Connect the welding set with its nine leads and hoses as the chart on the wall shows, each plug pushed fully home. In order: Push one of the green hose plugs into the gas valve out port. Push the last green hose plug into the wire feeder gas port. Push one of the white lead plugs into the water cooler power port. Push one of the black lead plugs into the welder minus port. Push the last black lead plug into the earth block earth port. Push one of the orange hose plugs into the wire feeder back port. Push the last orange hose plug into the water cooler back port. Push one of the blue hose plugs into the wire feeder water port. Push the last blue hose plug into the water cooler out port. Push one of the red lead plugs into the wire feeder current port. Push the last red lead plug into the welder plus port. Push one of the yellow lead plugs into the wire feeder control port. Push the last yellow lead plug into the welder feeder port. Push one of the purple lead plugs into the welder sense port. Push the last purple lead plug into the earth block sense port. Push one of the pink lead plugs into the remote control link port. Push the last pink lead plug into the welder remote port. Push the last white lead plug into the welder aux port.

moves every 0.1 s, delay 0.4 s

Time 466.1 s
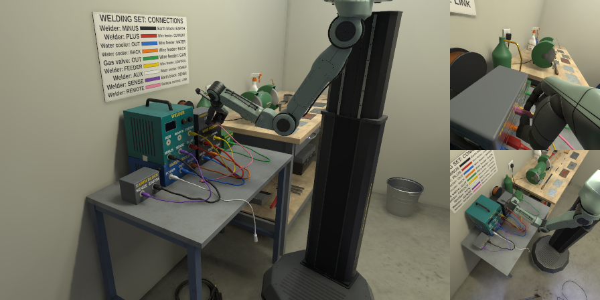C522 R482617636464591519553503585001t523541628i524569630m508554576r486552567e564594563

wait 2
Rt501511495i502489494
Rt499500500i500499500
Rt500499500i500501500
R501500500
Rt500500499
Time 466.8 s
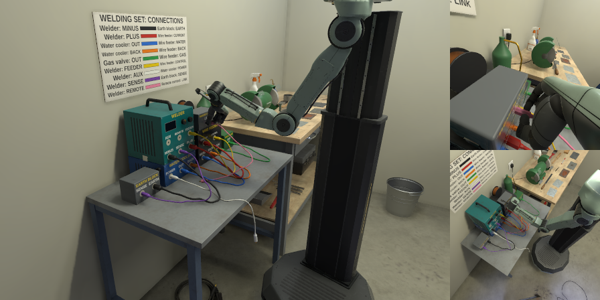C522 R482617636464591519553503585001t523541628i524569630m508554576r486552567e564594562

Rt500499499i500501499
Rt500495500i499505499m500500501r500500501
Rt499492501i498510500m500499506r500498506
Rt499493501i499508501m500498509
Rt499498501i499504501m500498509r500499506
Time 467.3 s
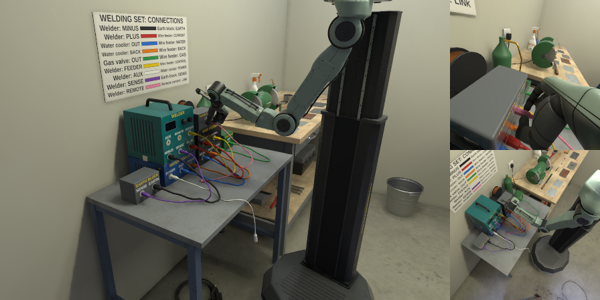C522 R482617636464591519553503585004t523539628i524571630m508554576r486552567e564594562

R501498499t500502500m500500507r500499507
R502496498t500502500m500501505r500499506
R505490495r500499505
R508483491
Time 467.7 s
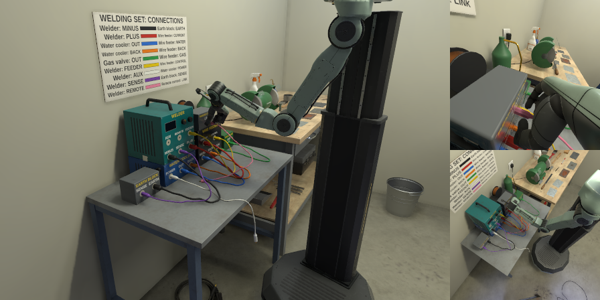C522 R482617636464591519553503585015t522531629i523580631m508552584r486550573e564594562

R513482485500499499500
R519484479500498499500
R526492473499497498500
R534503468499495497500
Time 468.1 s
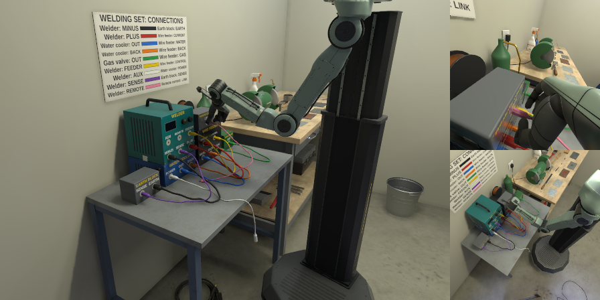C522 R484613633464591519553504585014t522533629i523580631m508553589r487549579e565594562

R538514466499493497500
R540522466499491496500
R535525469499487495500
R525526472499484493500
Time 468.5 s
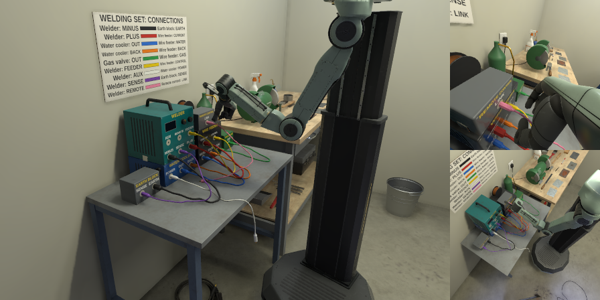C522 R495610622465592516548503587014t522533629i523580631m508553589r487549580e574599556

R513523477499482492500
R503520482499481492500
R499515487499483493500
R498510491499488495500
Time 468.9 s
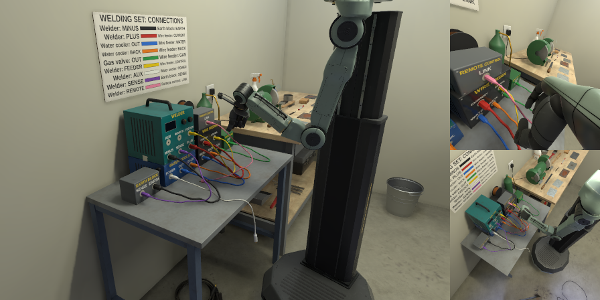C522 R510620607469595509531501595014t522533629i523580631m508553589r487549580e595605547

R499505495500494497500
R500502498500498499500
hold
hold
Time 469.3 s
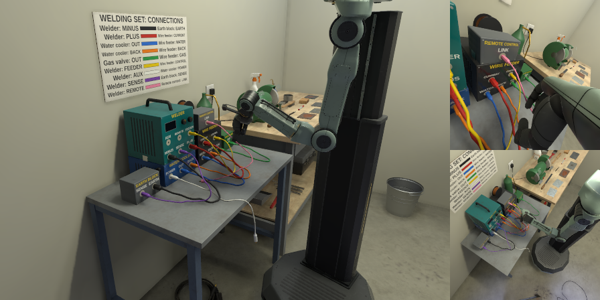C522 R510627600478598502507500600014t522533629i523580631m508553589r487549580e600605545

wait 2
Rt500499501i500501502
Rt501493510i498510512
Rt500476519i496527519
Rt500466518i497536515
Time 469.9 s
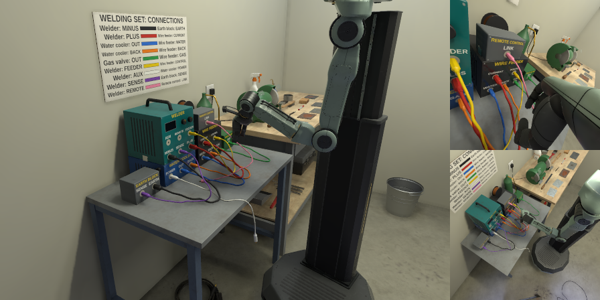C522 R510627600479598501506500600014t522533629i523580631m508553589r487549580e601605545

Rt498465509i499531505
Rt498477501
Rt498489498i501507498
Rt498495499
hold
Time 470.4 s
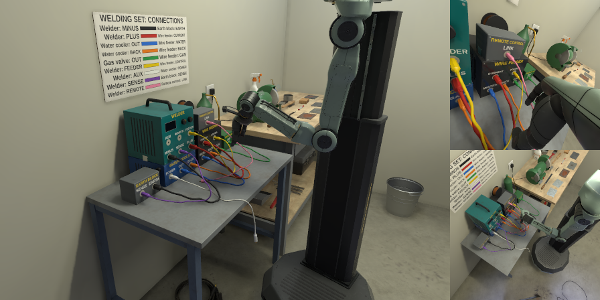C522 R510627600479598501506500600059t522505649i519614651m508553589r487549580e601605545

R500501500500499500500t499502501i499498501
R501504497500497500500t500506501i500494501
R501509492500495500500t500510501i499490501
R502516484500491500500t500511501i500490500
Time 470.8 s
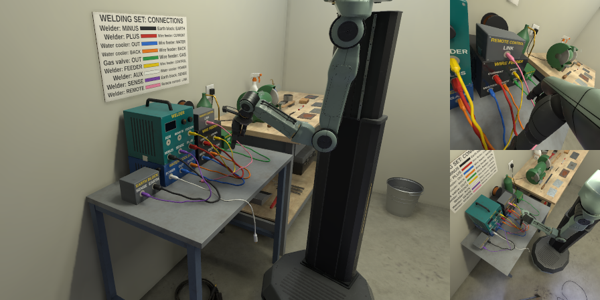C522 R510627600479598501506500600081t520488648i520622649m508553589r487549580e601605545

R503522479500487500500i500490499
R504525477500485500500t500506500i500490500
R503524478500486501500t500503498i500490500
R503518483500489501500t500502498i500490500
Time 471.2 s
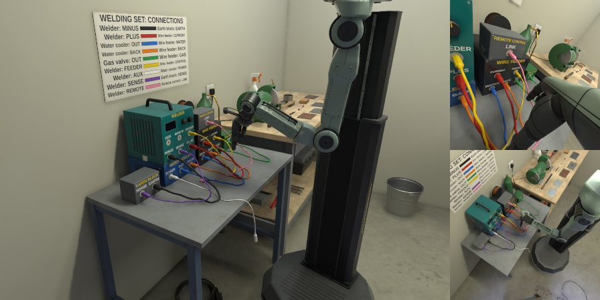C522 R510630597479598500500500600070t519494648i519614650m508553589r487549580e605605543

R502512489499493500500t500505500i500489500
R501506495499497500500t500508500i500489500
Rt500510500i500489500
Rt500510500i501489500
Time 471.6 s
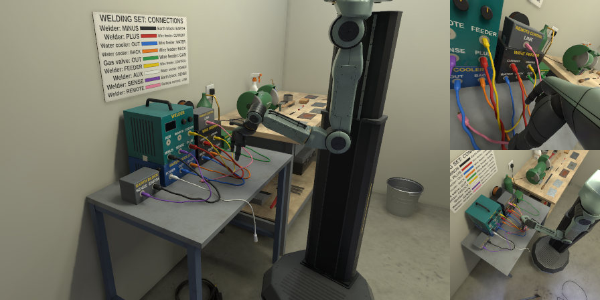C522 R511641588480598496479500598055t519503649i519601650m508553589r487549580e616605540

Rt500511500i501489500
R500500500t500511500i500495500
Rt500511500i500496500
Rt500511500i500498500
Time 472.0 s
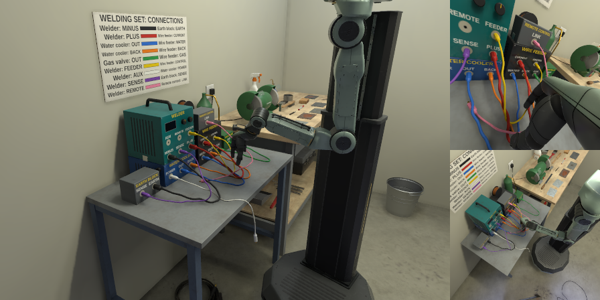C522 R511643586480598495474500597039t519512649i520587650m508553589r487549580e617605540

Rt500511500
Rt501509498i502489497m500500499r500500499
Rt502520494i504476492m500500496r500500496
R499501497503500500500t500501500i500500501m499500501r500499500
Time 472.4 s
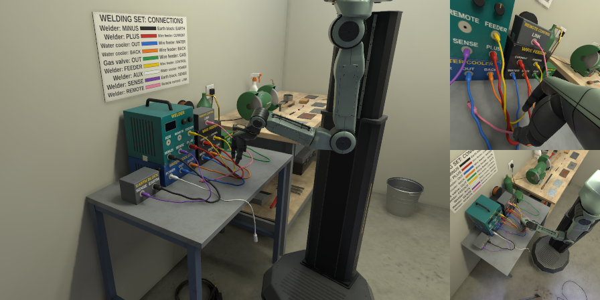C522 R512643586480598494475500597022t519525649i520579650m508553589r487549580e617605540

R496503493506500500500t499498502r500500501
R494506488511500499500t499494502i498509503m500500502
R491509483515500498500t500499501i499504501m500500501
R489511479518501499500
